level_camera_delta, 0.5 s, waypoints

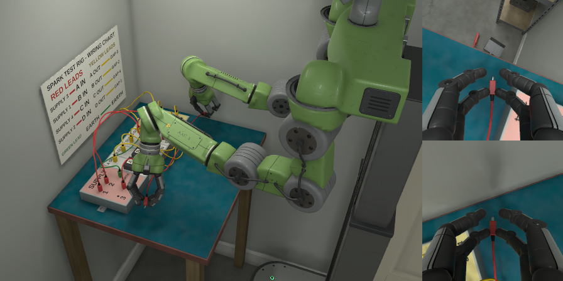R 0 1000 1378, 17 91 38, 79 10 -61, 19, tips 18 -17 147, 18 18 147, -18 11 145, -18 -12 145. L -178 1000 917, -10 91 -40, -99 -10 2, 19, tips 18 18 147, 18 -18 147, -18 -11 144, -18 12 144. Base. Camera 1092, 1 64 77, 100 -2 0

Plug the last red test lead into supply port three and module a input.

R492464475464529532501i500500500m500485493r500515493 L508464509547475501501t500500500i500500500m500515493r500485493
